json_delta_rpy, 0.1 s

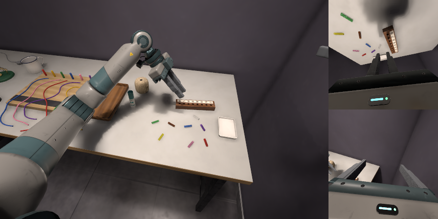R 597 -372 379, 93 23 -28, 24 -97 0, 128. L 653 45 125, -3 -62 -78, 99 -10 4, 24. Camera 134 16 565, 67 14 -73, 20 -98 0

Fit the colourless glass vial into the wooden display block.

{"left": {"position": {"x": 0.4, "y": -6.6, "z": -7.4}, "rotation": {"roll": -0.6, "pitch": 1.0, "yaw": -4.0}}}
